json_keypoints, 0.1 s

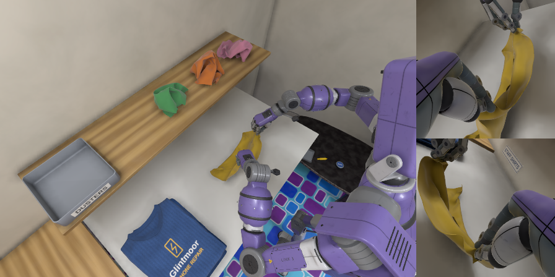R 515 -139 926, 7 10 -99, 55 83 13, 0, tips 16 40 124, 21 50 126, 3 47 126, -13 47 122. L 457 54 932, 9 -7 -99, -77 62 -12, 0, tips 12 -58 119, 20 -49 122, 2 -61 125, -13 -53 121. Base. Camera 288 509 1826, 36 -42 -83, -76 -65 0
{"right": {"points": [506.2, -151.5, 1045.0, 509.2, -147.3, 924.7, 520.2, -130.8, 927.2], "thumb": [16.1, 40.4, 124.2], "index": [21.2, 50.3, 125.7], "middle": [2.9, 47.0, 125.7], "ring": [-12.8, 47.3, 122.1]}, "left": {"points": [446.2, 62.3, 1051.5, 449.4, 60.1, 931.1, 464.9, 47.6, 933.4], "thumb": [12.1, -57.6, 118.7], "index": [20.4, -49.1, 122.2], "middle": [2.2, -60.5, 125.3], "ring": [-12.7, -53.0, 121.2]}, "base": [0.0, 0.0, 0.000]}

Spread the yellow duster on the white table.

{"right": {"points": [510.6, -159.6, 1075.0, 518.4, -149.6, 955.2, 530.1, -133.9, 959.0], "thumb": [22.0, 82.7, 98.3], "index": [18.0, 23.0, 110.5], "middle": [5.8, 34.2, 117.7], "ring": [-12.8, 47.2, 122.1]}, "left": {"points": [461.5, 78.0, 1077.4, 470.6, 70.4, 957.6, 486.4, 57.9, 961.3], "thumb": [20.3, -83.3, 100.7], "index": [19.5, -33.0, 113.0], "middle": [4.3, -47.4, 119.3], "ring": [-12.7, -53.5, 121.2]}, "base": [0.1, 0.1, 0.000]}
